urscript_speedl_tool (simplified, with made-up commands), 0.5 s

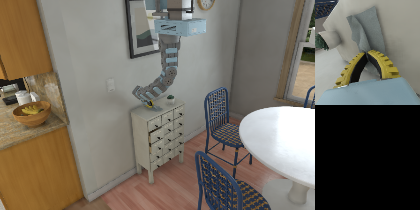R -95 1001 2077, 48 76 43, -57 64 -51, 2. Base. Camera 1857, -2 43 90, 100 4 0

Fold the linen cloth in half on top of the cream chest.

speedl(in_tool([0.000, 0.013, 0.006, 0.01, 0.00, 0.00]), a=5)
rq_move(242)
set_base([0.000, 0.000, 0.000])
